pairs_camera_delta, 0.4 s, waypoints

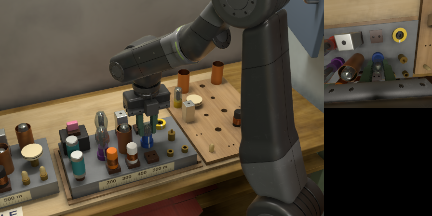R -40 57 1061, -1 81 59, 93 -21 31, 24. Base. Camera 1575, 1 -81 -59

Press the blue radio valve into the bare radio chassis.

position x=+0 y=+9 z=+5 grip=-23
